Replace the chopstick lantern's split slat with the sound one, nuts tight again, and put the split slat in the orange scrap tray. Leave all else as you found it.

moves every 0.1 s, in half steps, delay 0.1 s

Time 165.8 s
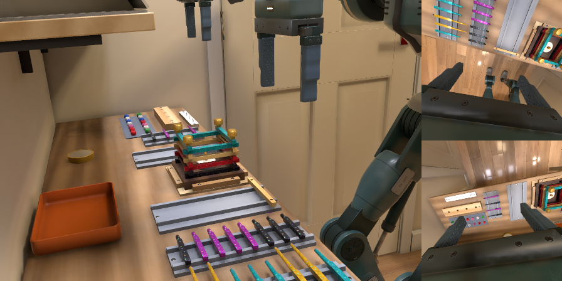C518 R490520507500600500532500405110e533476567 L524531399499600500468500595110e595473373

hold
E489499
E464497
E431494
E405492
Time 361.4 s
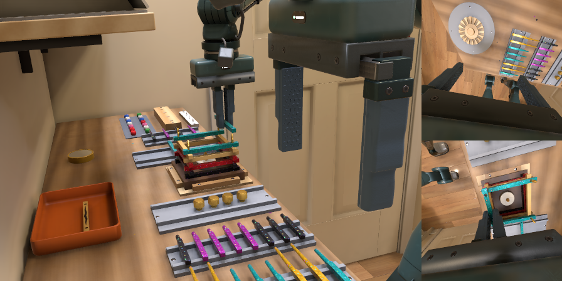C518 R502557444500600500404500471007e540485505 L519531326499600500472500596110e589473297

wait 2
R498502498
R498506498
R500508500
R500510500
R500512500
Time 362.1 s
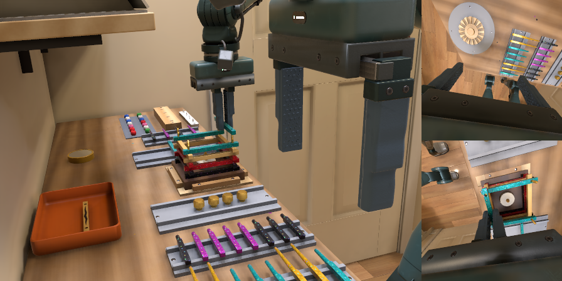C518 R502558444500600500404500471007e540485505 L519531326499600500472500596110e589473297

R500512500
R500510500
R500510500
R500512500
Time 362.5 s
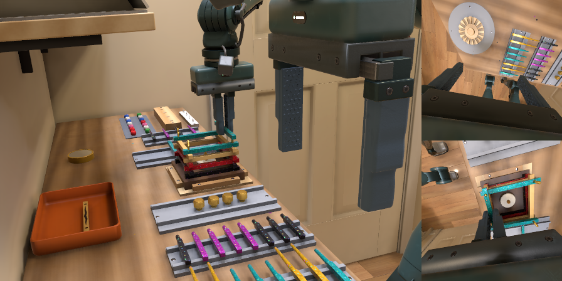C518 R502560444500600500404500471007e540486505 L519531326499600500472500596110e589473297

R500512500
R500510500
hold
hold
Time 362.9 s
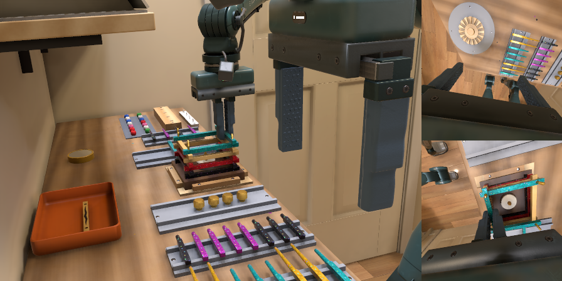C518 R502562444500600500404500471007e539487505 L519531326499600500472500596110e589473297

R500504500500500500515
hold
hold
hold
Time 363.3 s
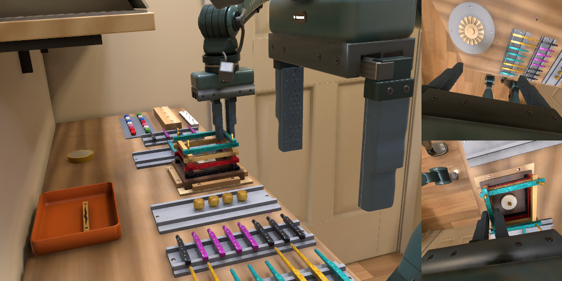C518 R502563444500600500404500471017e539487505 L519531326499600500472500596110e589473297

hold
hold
R500488500
R500466500
R486452513
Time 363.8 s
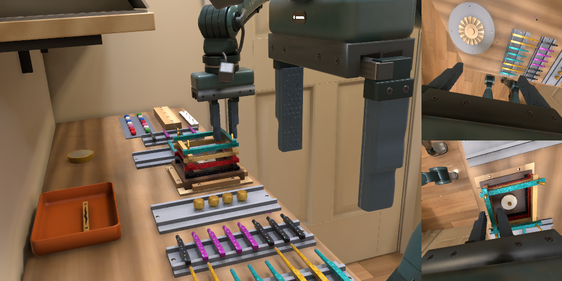C518 R502562444500600500404500471022e539487505 L519531326499600500472500596110e589473297

R462452536e510478510
R438464557
R426484570
R419498577
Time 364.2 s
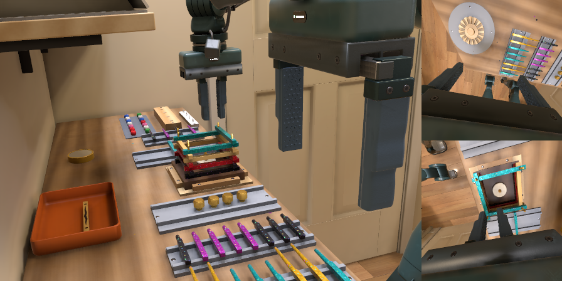C518 R495553450500600500404500471022e541483507 L519531326499600500472500596110e589473297

R416502582
R424516572
R441542554
R460568536
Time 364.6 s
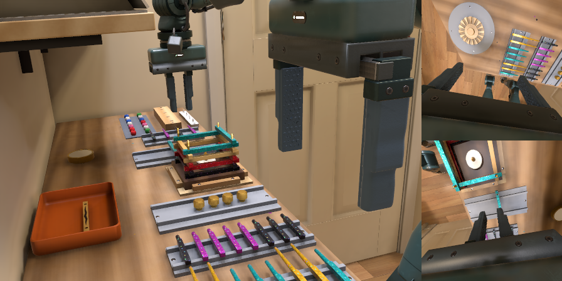C518 R479553466501600500404501471022e540486506 L519531326499600500472500596110e589473297

R481578516
R496572503
R502554498
R500532498
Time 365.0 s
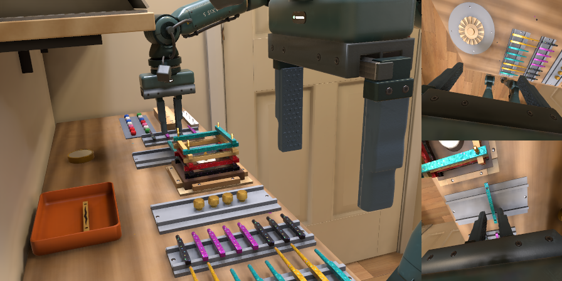C518 R474568471501600500404501471022e538493503 L519531326499600500472500596110e589473297

R500514498
hold
hold
hold
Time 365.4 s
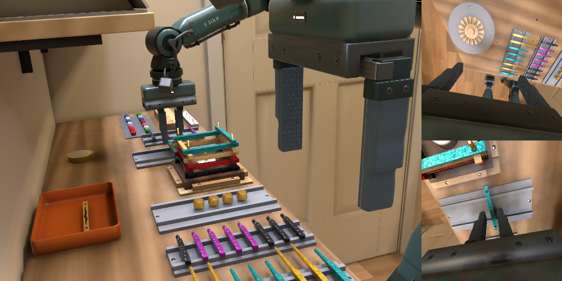C518 R474572471500600500404500471022e537495502 L519531326499600500472500596110e589473297

R500514500
R500526500
R500530500
R500524500
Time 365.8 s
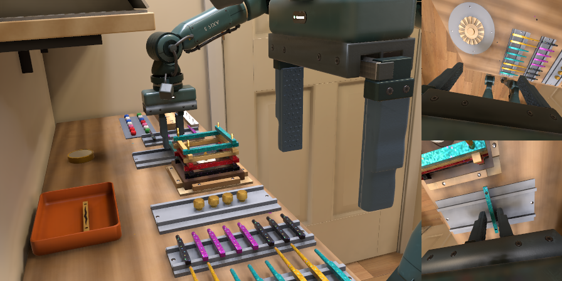C518 R474575471500600500404500471022e537496502 L519531326499600500472500596110e589473297

R500516500
R500506500500500500478
hold
hold
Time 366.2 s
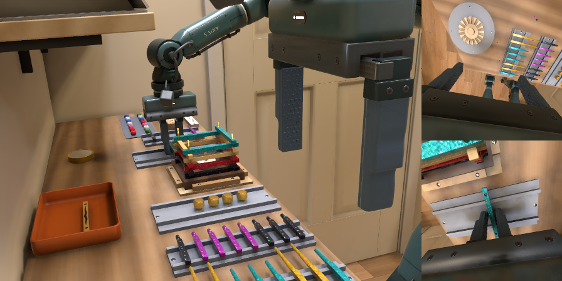C518 R474578471500600500404500471014e537498501 L519531326499600500472500596110e589473297

hold
hold
hold
R500496500e500492500
R500480500e500484502
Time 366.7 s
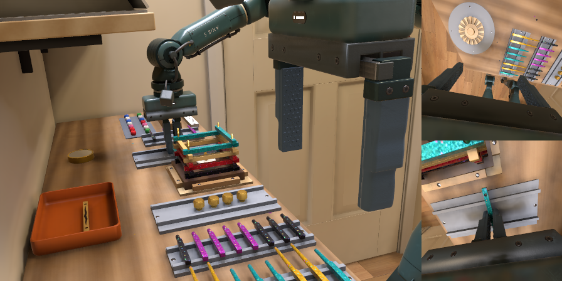C518 R474578471500600500404500471007e537498501 L519531326499600500472500596110e589473297

R500458498
R500428500
R502410500
R504402487
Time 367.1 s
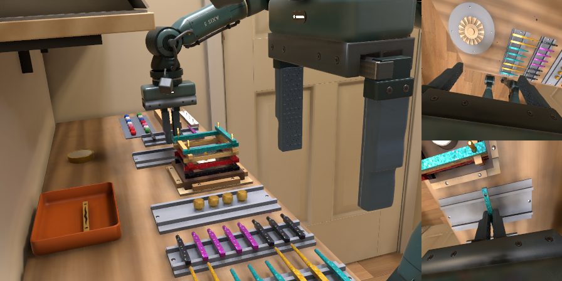C518 R474570471500600500404500471007e538493503 L519531326499600500472500596110e589473297

R508410470
R516442438
R523474410
R527496397e479484457
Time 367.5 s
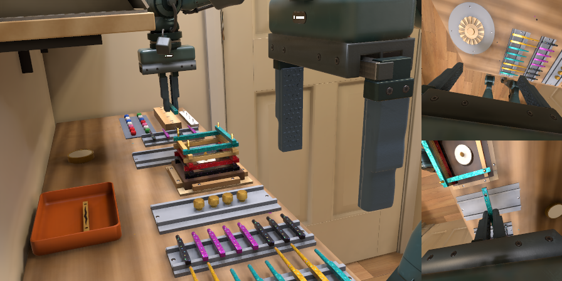C518 R475552464500600500404500471007e538486503 L519531326499600500472500596110e589473297

R527500397
R523508412
R521516429
R512524457
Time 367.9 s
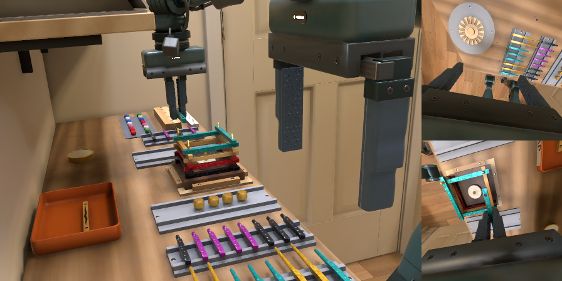C518 R481552444500600500404500471007e534484494 L519531326499600500472500596110e589473297

R504526479
R501520494
hold
hold
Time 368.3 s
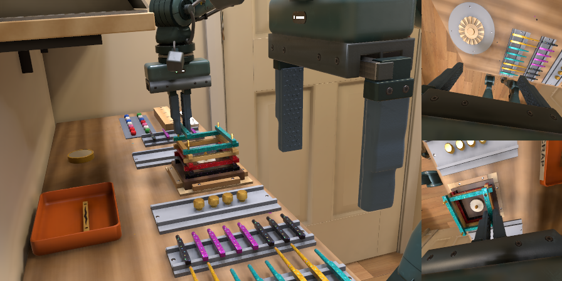C518 R482556437500600500404500471007e532486490 L519531326499600500472500596110e589473297

hold
R498500502
hold
R498504502
R500508500
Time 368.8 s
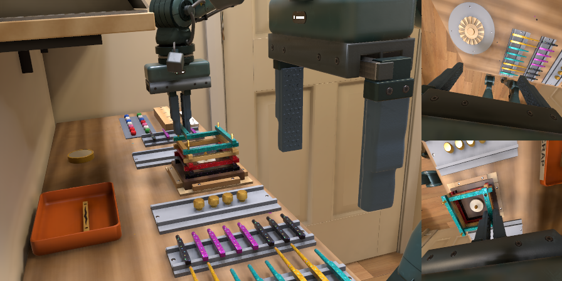C518 R482557438500600500404500471007e532486490 L519531326499600500472500596110e589473297

R500510500
R500512500
R500512500
R500512500
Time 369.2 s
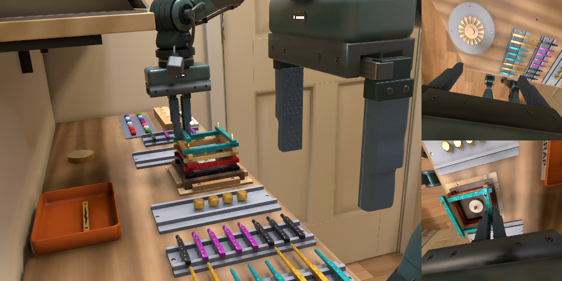C518 R482558438500600500404500471007e532487490 L519531326499600500472500596110e589473297

R500510500
R500510500
R500510500
R500512500
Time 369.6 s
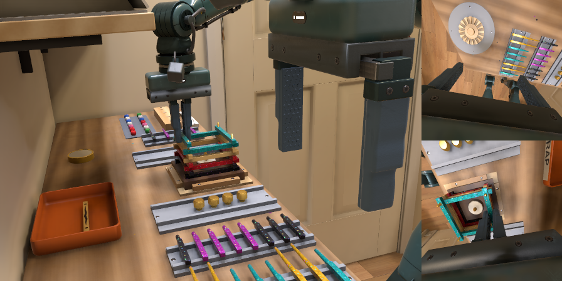C518 R482561438500600500404500471007e532488490 L519531326499600500472500596110e589473297

R500508500
R500504500
hold
hold
R500502500500498500515
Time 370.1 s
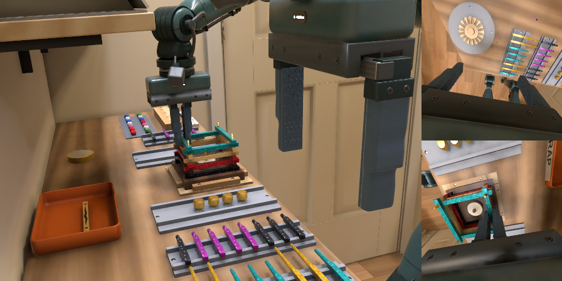C518 R482562438500600500404500471007e532489490 L519531326499600500472500596110e589473297

hold
hold
hold
R500486500500502500505
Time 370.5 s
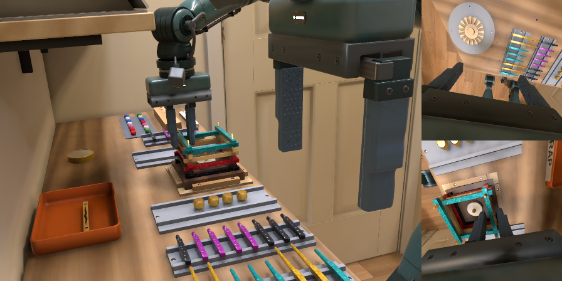C518 R482562438500600500404500470022e532489490 L519531326499600500472500596110e589473297

R500464500
R510444490500522500500
R526438468500554500500
R546450446500578500500e501460485
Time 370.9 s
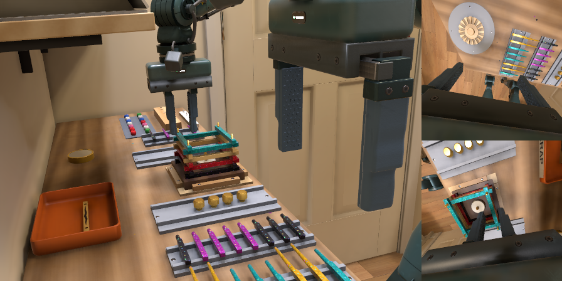C518 R483554436500600500402500482027e532486490 L519531326499600500472500596110e589473297

R565474424500588500500
R577494416500592500500
R580500411500594500500
R570518421500592500500
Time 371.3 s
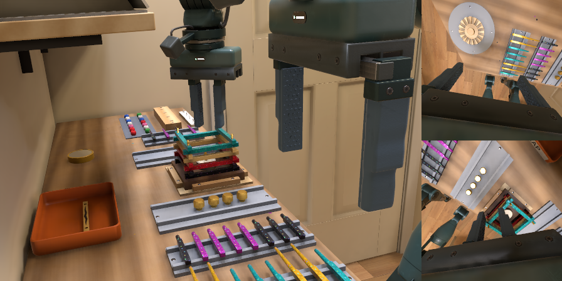C518 R497549420500600500410500544027e532479486 L519531326499600500472500596110e589473297

R555550438500590500500e488504451
R533578463500586498500e488520460
R513586485500578498500e491526473
R504574497498556500500e493528483
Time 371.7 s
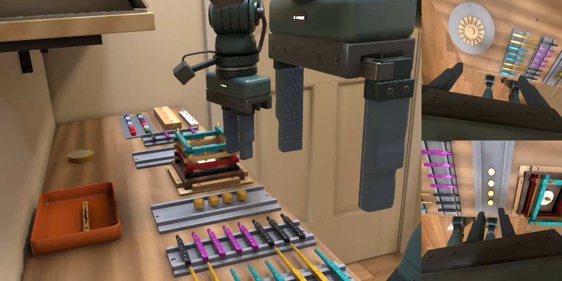C518 R507561409500600500453500589027e530480476 L519531326499600500472500596110e589473297

R500554500498526500500e494526491
R500534500500508500500
R500514500
hold
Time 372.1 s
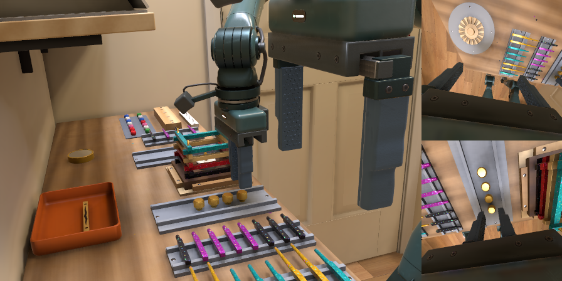C518 R507571409500600500471500596027e528485473 L519531326499600500472500596110e589473297

hold
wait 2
R500512500
R500526500
R500530502
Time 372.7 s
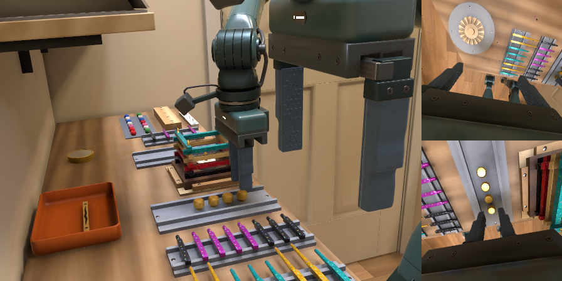C518 R507572409500600500471500596027e528485473 L519531326499600500472500596110e589473297

R500526500
R500516500
R500506500500500500484
hold
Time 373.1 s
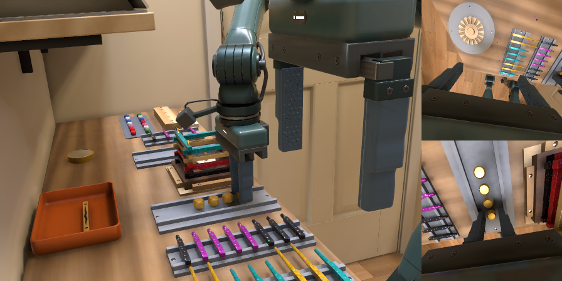C518 R507577409500600500471500596027e528488472 L519531326499600500472500596110e589473297

hold
hold
R500496500
R500476500500500500493
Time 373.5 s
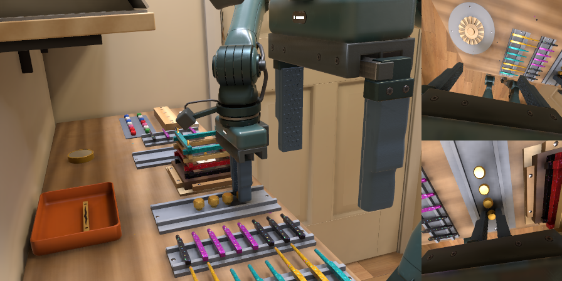C518 R507577409500600500471500596017e528488472 L519531326499600500472500596110e589473297

R500454500500492500500
R500448500500456500500
R500452500500418500500
R500456500500396500500
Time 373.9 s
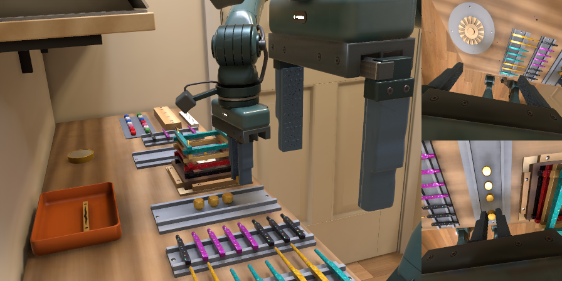C518 R507569409500600500451500587017e529485474 L519531326499600500472500596110e589473297

R500456500500392500500
R500456500500388500500e504486509
R500456500500390500500e503486506
R500456502500390500500e504488509
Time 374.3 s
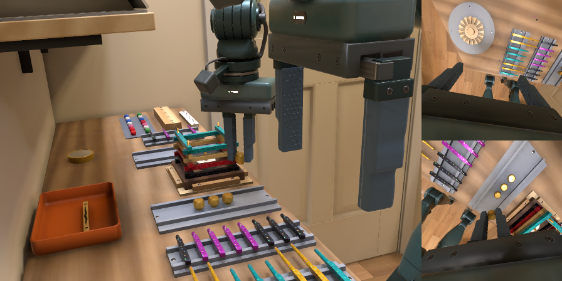C518 R507559409500600500404500527017e529482477 L519531326499600500472500596110e589473297

R500460510500390498500e505488515
R498466521500390498500
R496472529500388500500
R497484537500388500500
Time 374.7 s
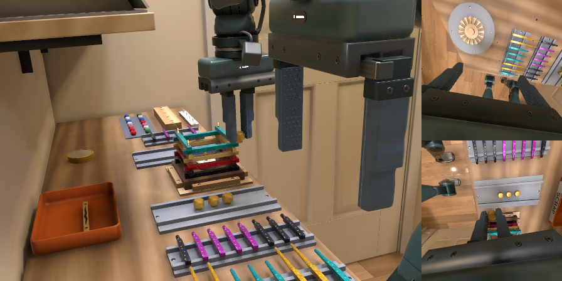C518 R507551412500600500414500449017e530480480 L519531326499600500472500596110e589473297

R498494541502390500500
R496498544502388500500e512504540
R494500544500390500500e511506535
R496500544500390500500e514506538
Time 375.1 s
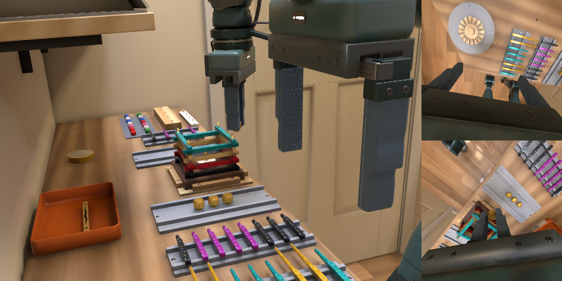C518 R506550421500600500477500403017e532481488 L519531326499600500472500596110e589473297

R496502544500390500500e513508536
R496504544500390500500
R498510541502394500500
R498520529502428500500
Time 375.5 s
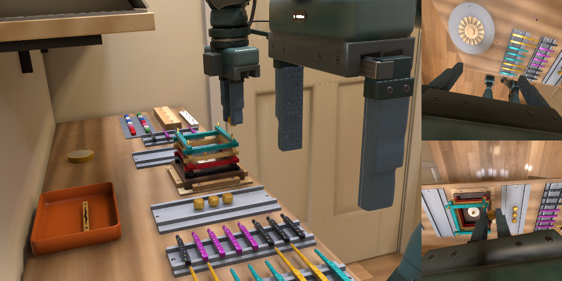C518 R506550430500600500553500415017e535483496 L519531326499600500472500596110e589473297

R499524516500462500500
R500516508500486500500
hold
R500502500
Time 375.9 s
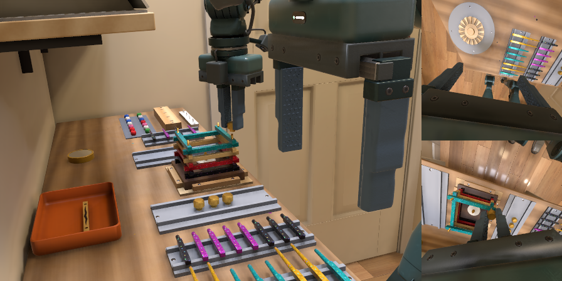C518 R505554433500600500574500432017e537486500 L519531326499600500472500596110e589473297

R500500500500500500500
R498500500
R498500500
R496502501
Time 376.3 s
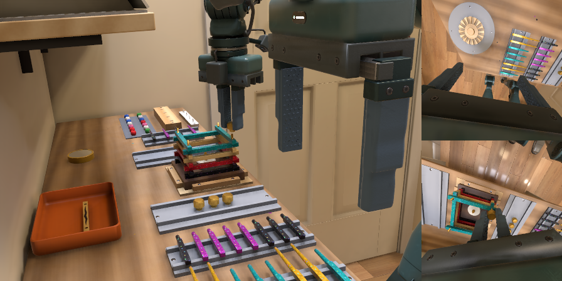C518 R505554434500600500574500432017e537486500 L519531326499600500472500596110e589473297

R498506500
R500510500
R500510500
R500510500
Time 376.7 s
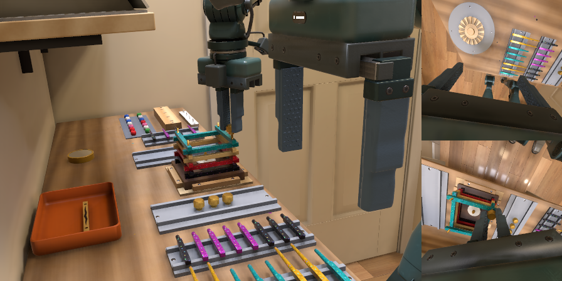C518 R505556434500600500574500432017e536486500 L519531326499600500472500596110e589473297

R500510500
R498512500
hold
R500500500
R498500500
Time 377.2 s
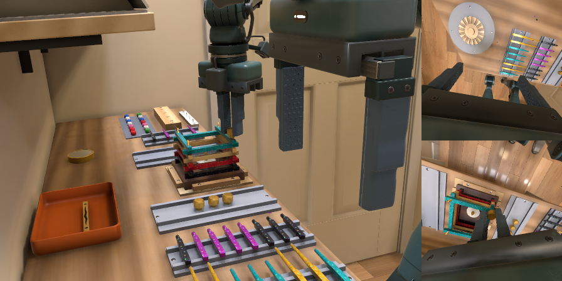C518 R505557434500600500574500432017e536487499 L519531326499600500472500596110e589473297

hold
hold
hold
hold
R498502500500550500500
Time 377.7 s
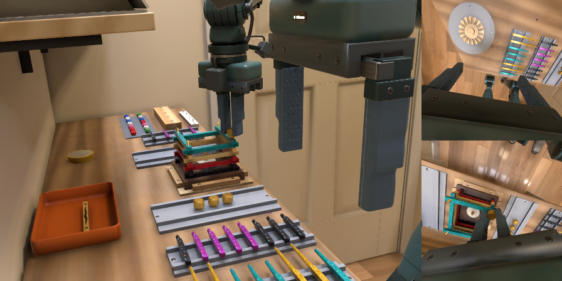C518 R505557434500600500574500432017e536487499 L519531326499600500472500596110e589473297

R498502500500600500500
R498502502500622500500
R498502502500624500500e500496498
R498502502500624502500
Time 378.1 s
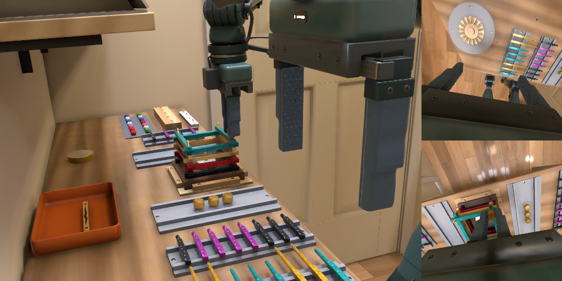C518 R505557434500600500516500401017e536488499 L519531326499600500472500596110e589473297

R498502500500626502500
R498502500500626500500e500496498
R498502500500624500500
R498502502500624500500
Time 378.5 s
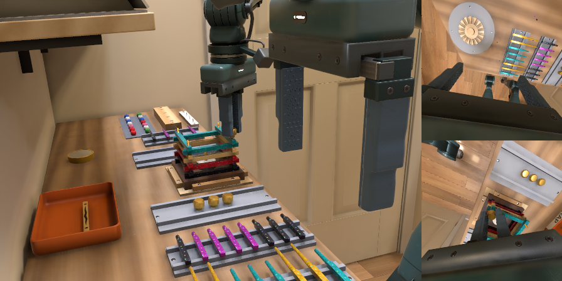C518 R505557434500600500432500427017e536487499 L519531326499600500472500596110e589473297

R498502502500624500500e499492496
R498502502500624500500
R498502502500626500500
R498502502502626500500
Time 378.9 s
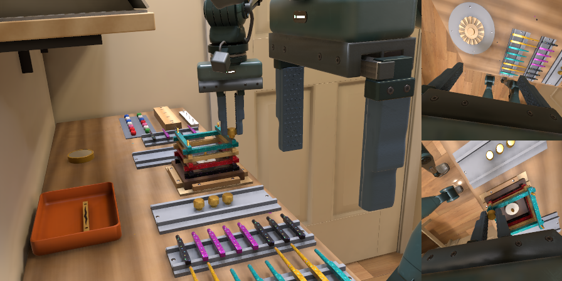C518 R505557434500600499400500508017e536485499 L519531326499600500472500596110e589473297

R498502500502624500500e499492496
R498502500500624500500
R498502500500626502500
R498502502500624502500
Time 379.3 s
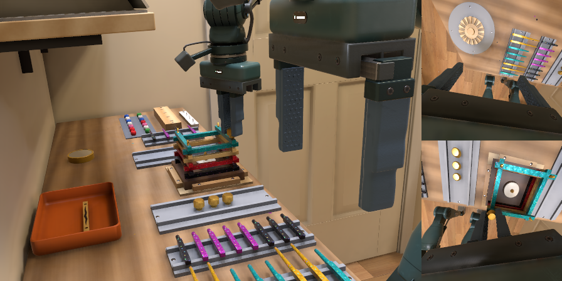C518 R505557434500600500444500583017e536484499 L519531326499600500472500596110e589473297

R498502502500624500500e499492496
R498502502500626500500
R498502502500626500500
R498502502500624500500
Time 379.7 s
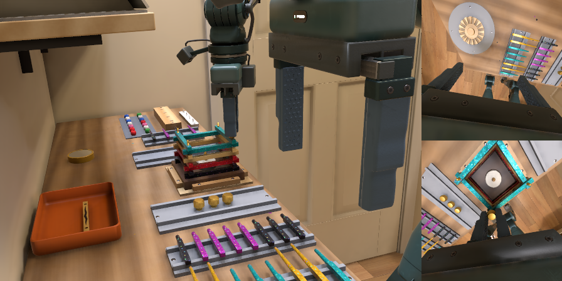C518 R505557434500600500530501595017e536483499 L519531326499600500472500596110e589473297

R498502502502626500500e499492494
R498502502500626500500
R498502502500608500510
R498502502500524500500
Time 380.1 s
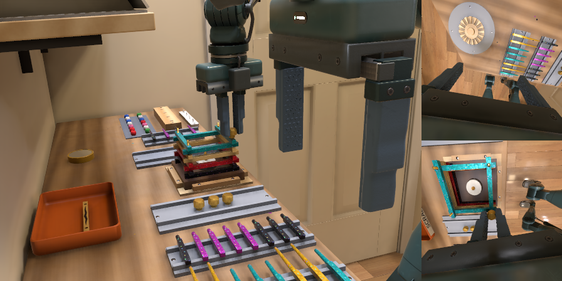C518 R505557434500600500593500536017e537482498 L519531326499600500472500596110e589473297

R498502500500434500500e500498498
R500500500500386500500
R500498500500378500500
R500500500500378500500
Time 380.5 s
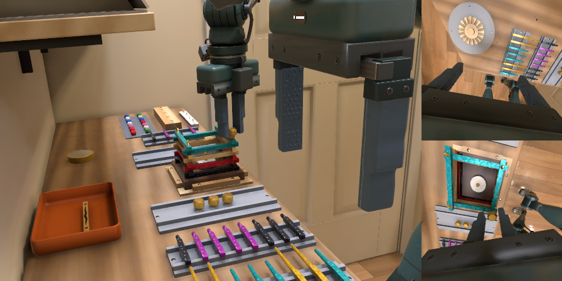C518 R505557434500600500569500573027e536482498 L519531326499600500472500596110e589473297

R500500500500376500500e500502502
R502500500500376500500
R502500498500376500500
R500502500500378500500
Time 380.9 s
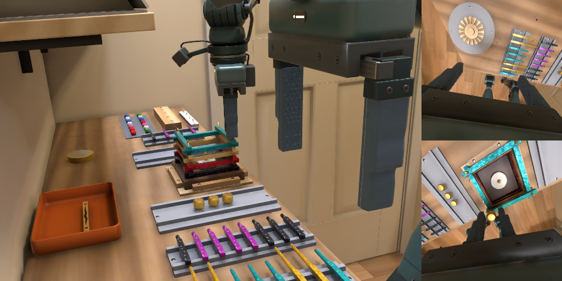C518 R505557434500600500486500599027e536483499 L519531326499600500472500596110e589473297

R498500500500376500500e500502500
R500500500500378500500
R500500500500376500500
R500500500500378500500
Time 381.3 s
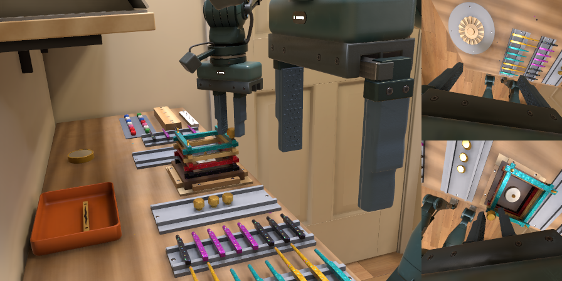C518 R505557434500600500414500551027e536484499 L519531326499600500472500596110e589473297

R500500500500378500500e500500500
R500500500500378500500
R500500498500376500500
R500500500500376498500
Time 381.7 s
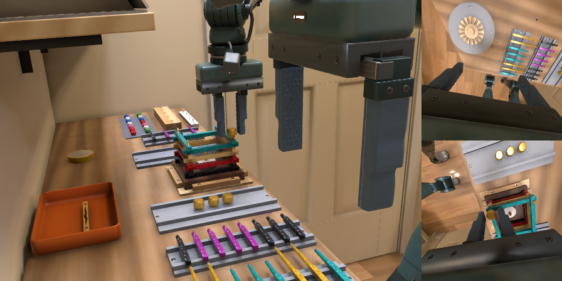C518 R505557434500600500406500465027e536485499 L519531326499600500472500596110e589473297

R500500500500378498500
R502500500500378500500e500500500
R500500500500378500500
R500500500500376500500
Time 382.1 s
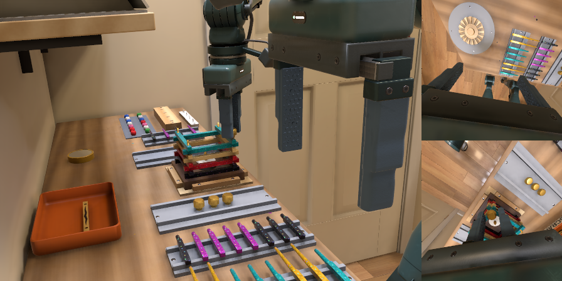C518 R505557434500600500469500405027e536487499 L519531326499600500472500596110e589473297

R500500500500376500500
R500500500500376500500e500500500
R500500500500386500484
R500500500500422500500
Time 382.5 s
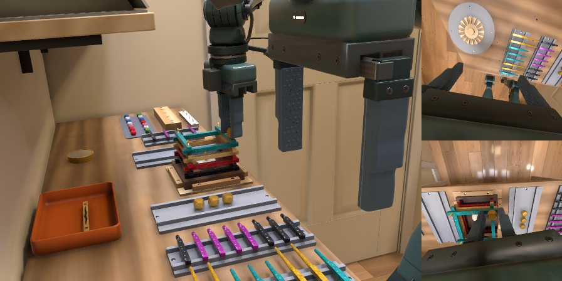C518 R505557434500600500554500416027e536488500 L519531326499600500472500596110e589473297

R500500500500466500500
R498500502500490500500
hold
R500500502500500500492
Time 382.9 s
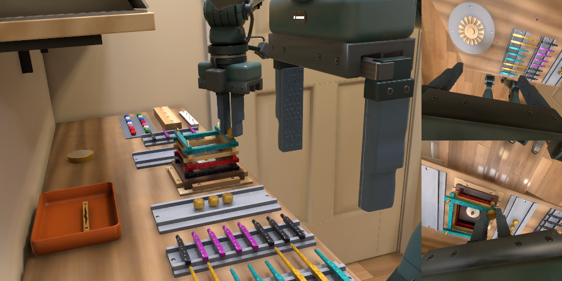C518 R505557434500600500574500433017e536488500 L519531326499600500472500596110e589473297

hold
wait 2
R498500500502552500500
R498500500502602500500e500492498
R498500500500624500500
